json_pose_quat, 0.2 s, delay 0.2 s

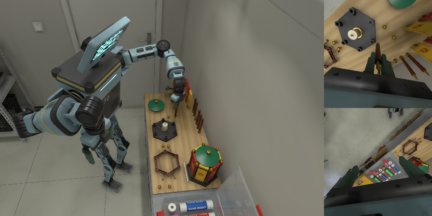R 378 -453 592, 0 0 -100, 0 100 0, 110. L 465 255 214, 1 0 -100, 27 96 0, 16. Base. Camera 733 -779 1273, -24 65 -72, 92 39 4
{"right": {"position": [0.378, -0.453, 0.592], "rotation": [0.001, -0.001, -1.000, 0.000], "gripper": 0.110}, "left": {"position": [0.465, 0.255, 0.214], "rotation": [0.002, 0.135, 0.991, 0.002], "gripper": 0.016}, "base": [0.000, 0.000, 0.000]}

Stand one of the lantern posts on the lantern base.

{"right": {"position": [0.379, -0.453, 0.592]}, "left": {"position": [0.387, 0.193, 0.204], "rotation": [0.000, 0.135, 0.991, 0.000], "gripper": 0.000}}
